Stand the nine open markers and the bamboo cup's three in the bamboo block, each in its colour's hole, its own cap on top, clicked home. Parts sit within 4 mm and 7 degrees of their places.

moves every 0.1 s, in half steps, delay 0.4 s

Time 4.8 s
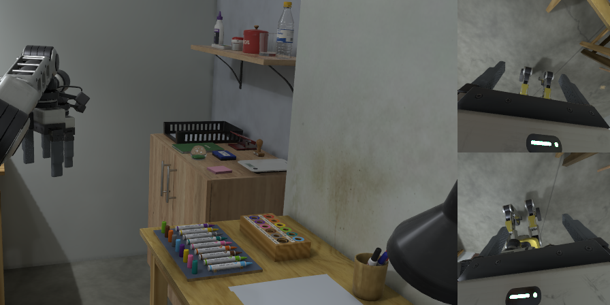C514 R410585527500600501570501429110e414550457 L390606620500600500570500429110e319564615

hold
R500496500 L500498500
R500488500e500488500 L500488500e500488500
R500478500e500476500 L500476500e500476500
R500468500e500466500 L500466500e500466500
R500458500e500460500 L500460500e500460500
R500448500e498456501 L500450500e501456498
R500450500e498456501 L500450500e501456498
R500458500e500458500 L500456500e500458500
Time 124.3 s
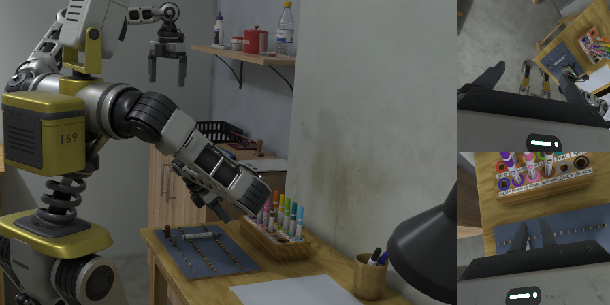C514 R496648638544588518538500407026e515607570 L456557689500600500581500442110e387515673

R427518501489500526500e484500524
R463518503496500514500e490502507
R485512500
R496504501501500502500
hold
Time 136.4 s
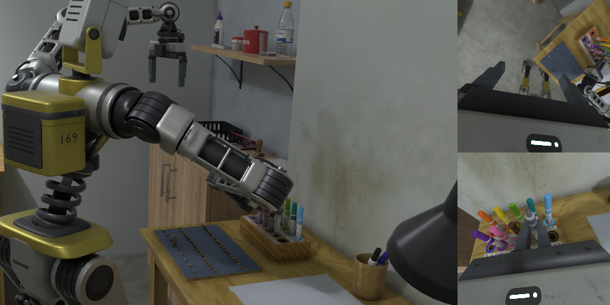C514 R545635627580550533538500407014e529594544 L456557689500600500581500442110e387515673

R500544500
R500534500e496508507
R498520501
hold
R500500500
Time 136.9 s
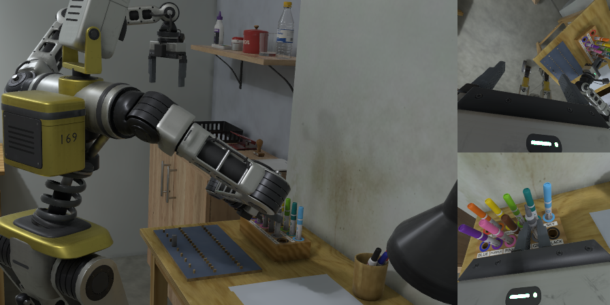C514 R545645627580550533538500407014e527598545 L456557689500600500581500442110e387515673

hold
hold
hold
hold
R502498499
hold
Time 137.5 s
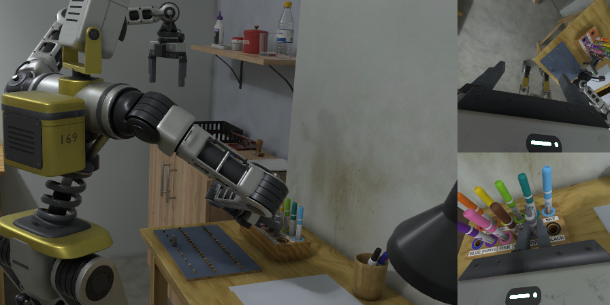C514 R545647628580550533538500407014e527598546 L456557689500600500581500442110e387515673

hold
hold
R500500500500500500512
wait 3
R489498497499500502500
R469494493495500506500
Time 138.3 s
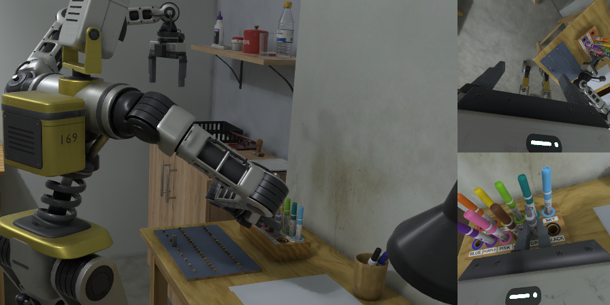C514 R545647627580550533538500407026e527598545 L456557689500600500581500442110e387515673

R441494491492500515500
R409498490488500529500
R388504490485500538500
R376510492482500543500e485522538
R372512491481502546500e481524546
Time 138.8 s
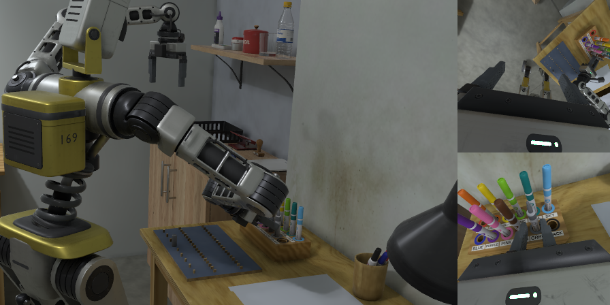C514 R536646626575558531538500407026e526598546 L456557689500600500581500442110e387515673

R370510492479502546500
R370510492479500548500
R370510492479500548500
R376510492480500544500
R387514493483500541500e467522537
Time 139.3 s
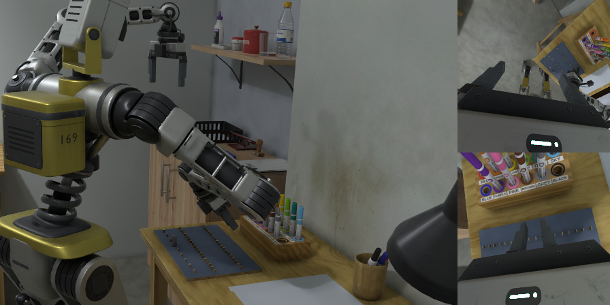C514 R506648624548585519537500407026e522605555 L456557689500600500581500442110e387515673

R412516493487500531500e483506528
R449518497491500519500e490504514
R477516499497502509500e494504502
Re498504499
hold
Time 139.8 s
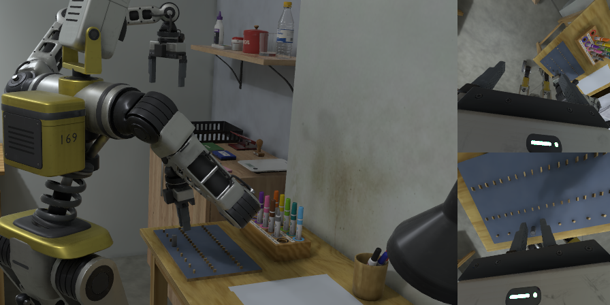C514 R473652623511599504538500407026e513612566 L456557689500600500581500442110e387515673

hold
hold
R500520500
R500540500
R500542500
R502532499
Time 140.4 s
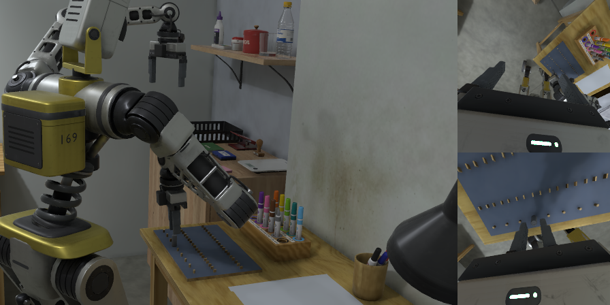C514 R472653623508600503537500407026e512613566 L456557689500600500581500442110e387515673

R500520500
hold
hold
R500498500500498500474
hold
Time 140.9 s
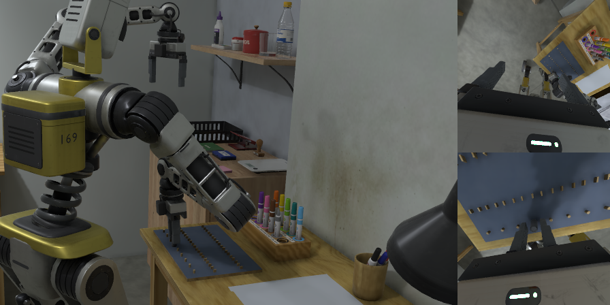C514 R472662623508600503537500407026e510615564 L456557689500600500581500442110e387515673

R500500500500500500500
hold
hold
hold
R500478500
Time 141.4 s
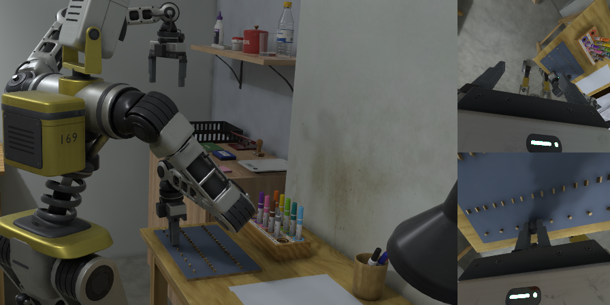C514 R472662623508600503538500407013e510615564 L456557689500600500581500442110e387515673

R504456499
R520446502
R543448504
R577450506e546460486
R607452507
R622452511
R624456510
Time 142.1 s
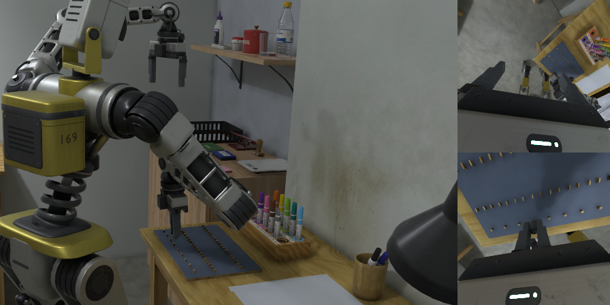C514 R474653623508600503538500407013e514612564 L456557689500600500581500442110e387515673

R624456510
R624456510
R624458510
R622458511
R616464510
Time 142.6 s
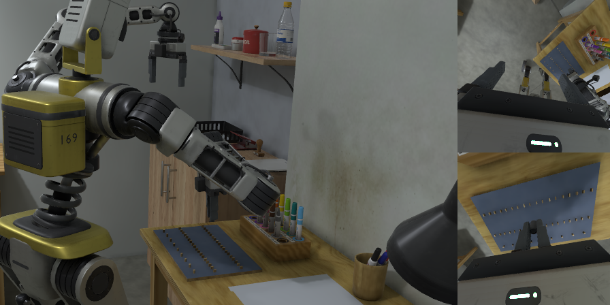C514 R504640625508600503538500407013e526598556 L456557689500600500581500442110e387515673

R603474508
R571490506
R540504502
R517508501
hold
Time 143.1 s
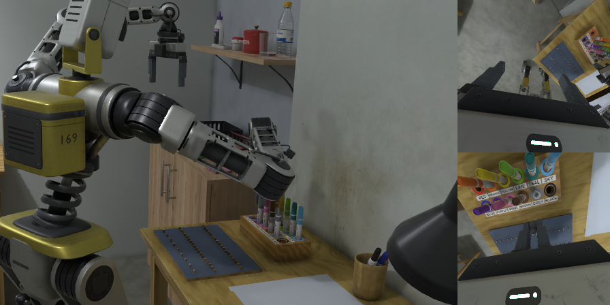C514 R537629627507600503537500407013e531589555 L456557689500600500581500442110e387515673

hold
R498500501
hold
hold
R500516500
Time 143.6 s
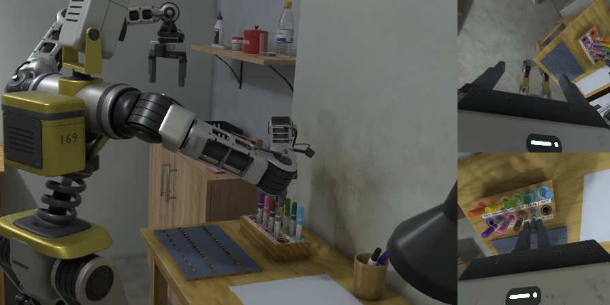C514 R545630627508600503537500407013e532588555 L456557689500600500581500442110e387515673

R500534500
R498538501
R500530500
R500524500
R499522498e499500496
R499524498
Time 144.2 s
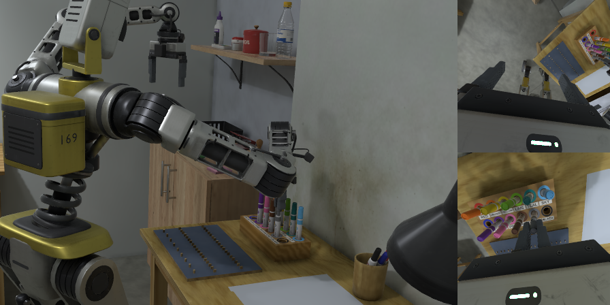C514 R545636627508600503538500407013e531590555 L456557689500600500581500442110e387515673

hold
hold
hold
R499510498
R499500498498500501512
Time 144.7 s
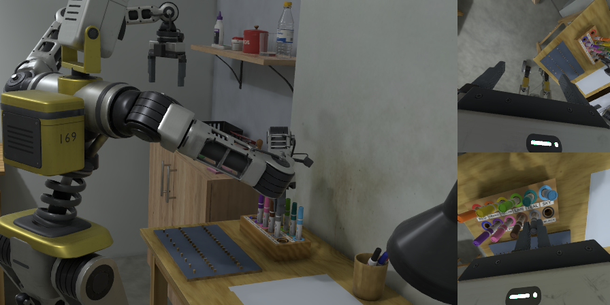C514 R545636628508600504537501407013e531590554 L455557689500600500581500442110e387515673

R499498498
hold
hold
R502494499
R502474499
R503450497500500500497
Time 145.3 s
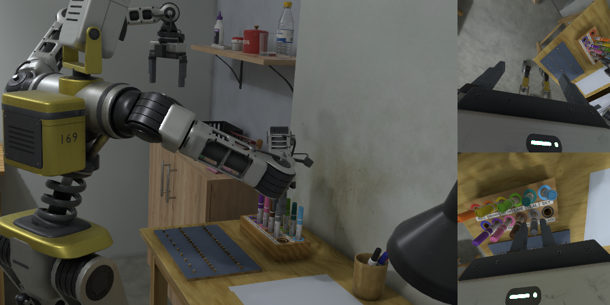C514 R545636627508600503537500407025e531590554 L456557689500600500581500442110e387515673

R509426489502500501500
R516414478503502503500
R527436465503506503500
R536470453506508505500
R552498432506510506500
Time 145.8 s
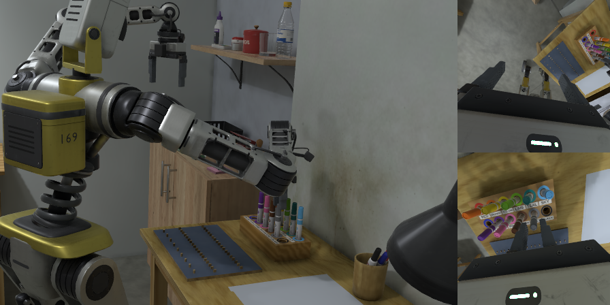C514 R545629627508600503537500407022e532586554 L456557689500600500581500442110e387515673

R568508414509512510500
R575512404511512509500
R576514401513512509500
R576514401511514509500
R576512401511514509500
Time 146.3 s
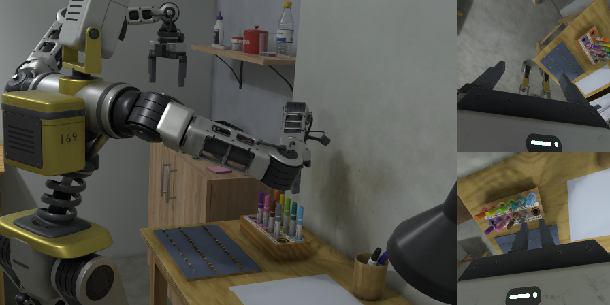C514 R557618610503600510530508405022e534580538 L456557689500600500581500442110e387515673

R576512401511514509500
R576512401511514509500
R576514401511514509500
R577514403511514509500
R571514411511512507500
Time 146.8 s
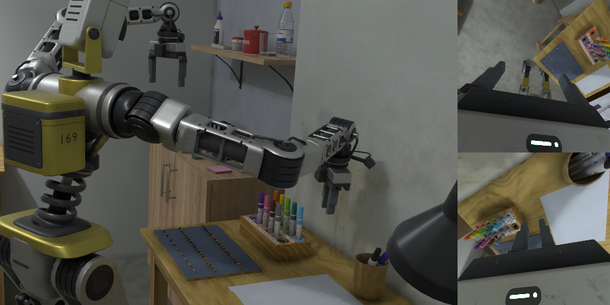C514 R576622586497598520518520404022e530572519 L456557689500600500581500442110e387515673

R559518426508510506500
R535522456504508505500
R514524483501504502500
R505516496
hold
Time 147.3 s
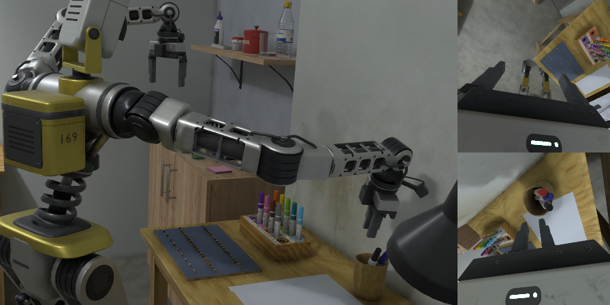C514 R595625560492594532504532405022e531573522 L456557689500600500581500442110e387515673

hold
hold
hold
hold
hold
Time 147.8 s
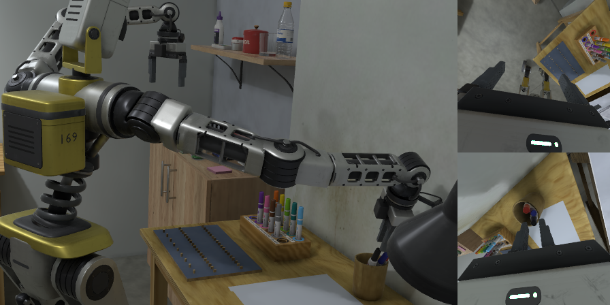C514 R599629556492594533501534406022e532574525 L456557689500600500581500442110e387515673

R497514505501500502500
R493526511
R491536513
R491538513502500501500
R493530512e499508502
R496520507
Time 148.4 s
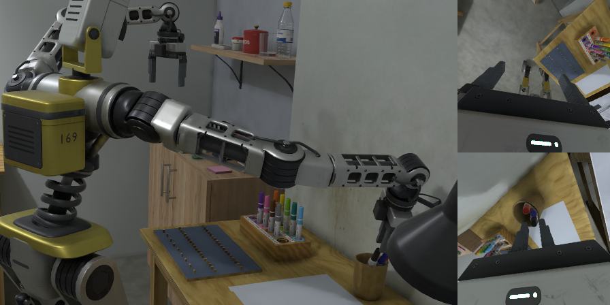C514 R598632557491594533501534406022e532576526 L456557689500600500581500442110e387515673

R499510502
hold
hold
R500498500500500500478
hold
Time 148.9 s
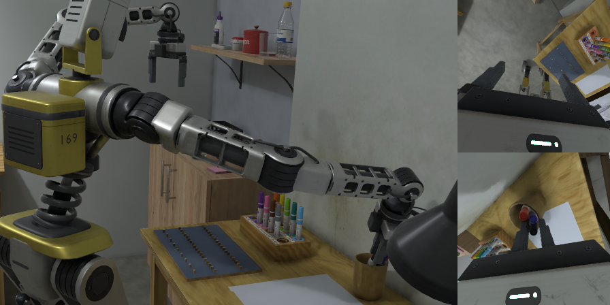C514 R596639559490593534500535406022e532578526 L456557689500600500581500442110e387515673

hold
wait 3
R505476490
R511448480
R517422472
R518410469
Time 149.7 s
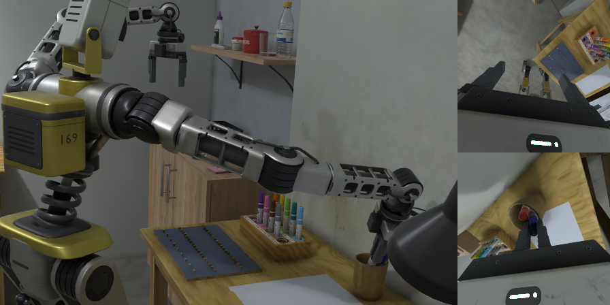C514 R596639559490593535500535406014e532578526 L456557689500600500581500442110e387515673

R509424481498500501500
R496452499498500499500
R477474528494498495500
R459484550492498494500
R442492570490496495500
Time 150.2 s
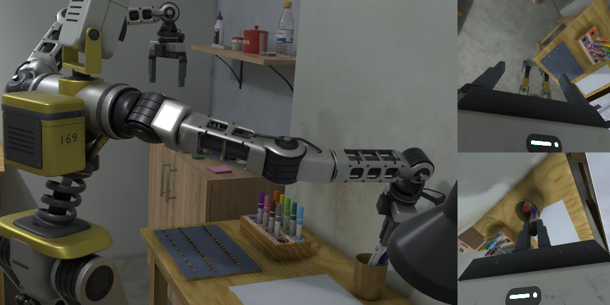C514 R600621553490593535500535406014e533570527 L456557689500600500581500442110e387515673

R427498589488496493500
R416504603488496493500
R413504606488496493500e503506510
R415506604487496491500
R416506603487496491500
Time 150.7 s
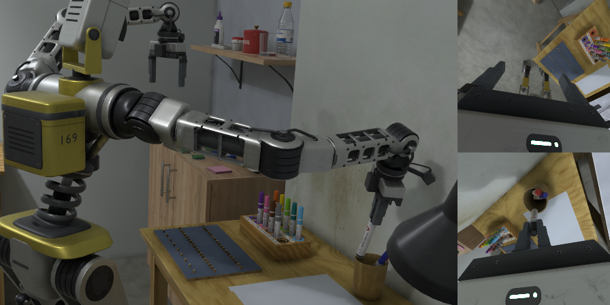C514 R590615565494596526504527404014e530567516 L456557689500600500581500442110e387515673

R417508605487496491500
R419506604485496492500
R420514600485496492500
R426526592487496491500
R442534570492498494500
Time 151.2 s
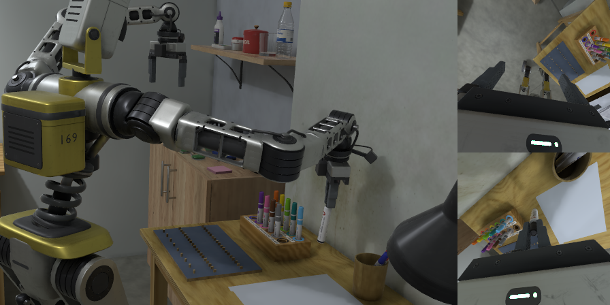C514 R568617594501599513509513401014e532574526 L456557689500600500581500442110e387515673

R466536540495498497500
R486530517
R495516506500500500500
hold
hold
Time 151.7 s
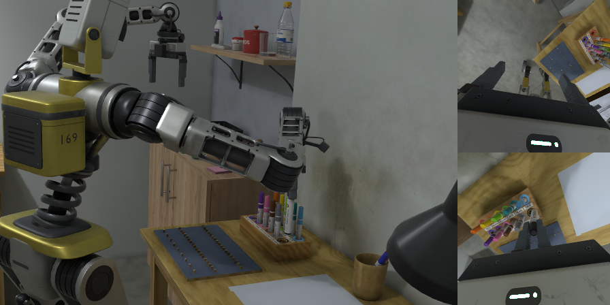C514 R549623617508600502512501401014e533585547 L456557689500600500581500442110e387515673

hold
hold
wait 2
R502510499
R502520499
R502536499
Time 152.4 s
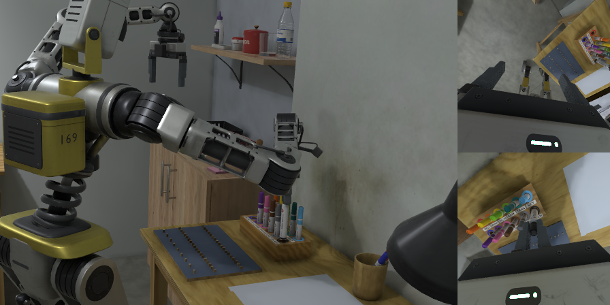C514 R548626619508600501512500401014e533585548 L456557689500600500581500442110e387515673

R500546500
R500544500
R500532500500500500500
R500518500
hold
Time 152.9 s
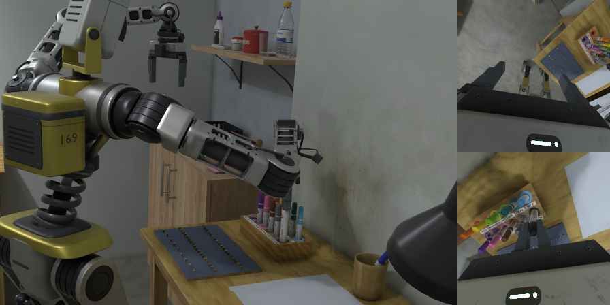C514 R549634618508600501512500401014e532588547 L456557689500600500581500442110e387515673

hold
hold
R500500500500500500512
hold
hold
hold
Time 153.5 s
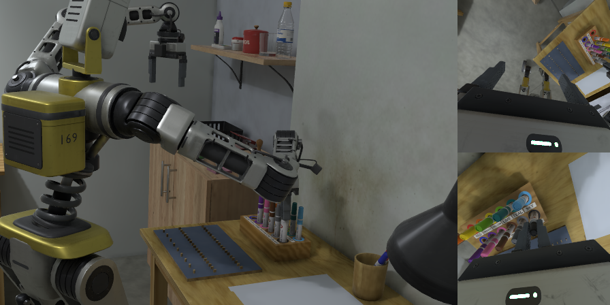C514 R549637618508600501512500401014e531589547 L456557689500600500581500442110e387515673

R500486500500500500497
R500462500
R503428497
R506398494502498499500e515460500
R513392488506496498500e516454491
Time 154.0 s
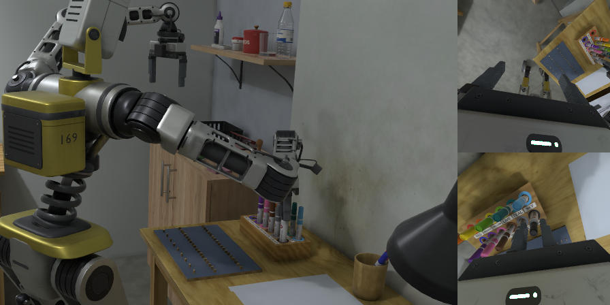C514 R549637618508600501512500401022e531589547 L456557689500600500581500442110e387515673

R520410477508496498500
R531444463510494497500
R542480454513490496500
R557508439520486492500
R570522422526484490500
